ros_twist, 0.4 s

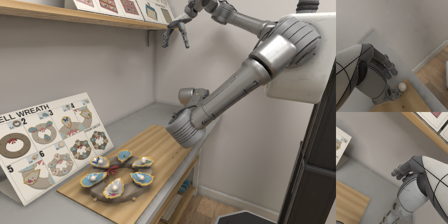R 562 14 1311, 0 0 -100, 100 0 0, 104, tips 9 -10 133, 25 112 135, 7 113 135, -11 113 131. L 431 -41 877, 0 1 -100, 13 99 1, 30, tips 15 -28 134, 26 -74 135, 7 -74 135, -11 -44 71. Base. Camera 101 905 1336, 45 -82 -35, -87 -49 3

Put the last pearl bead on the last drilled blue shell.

right_twist: {linear: {x: 0.000, y: 0.001, z: 0.000}, angular: {x: 0.00, y: 0.00, z: 0.00}}
right_gripper: {position: 0.104}
right_thumb: {thumb_x: 0.000, thumb_y: 0.000, thumb_z: 0.000}
right_index: {index_x: 0.000, index_y: 0.000, index_z: 0.000}
right_middle: {middle_x: 0.000, middle_y: 0.000, middle_z: 0.000}
right_ring: {ring_x: 0.000, ring_y: 0.000, ring_z: 0.000}
left_twist: {linear: {x: 0.000, y: 0.000, z: -0.003}, angular: {x: 0.00, y: 0.00, z: 0.00}}
left_gripper: {position: 0.030}
left_thumb: {thumb_x: 0.000, thumb_y: 0.000, thumb_z: 0.000}
left_index: {index_x: 0.000, index_y: 0.000, index_z: 0.000}
left_middle: {middle_x: 0.000, middle_y: 0.000, middle_z: 0.000}
left_ring: {ring_x: 0.000, ring_y: 0.000, ring_z: 0.000}
cmd_vel: {linear: {x: 0.000, y: 0.000}, angular: {z: 0.000}}
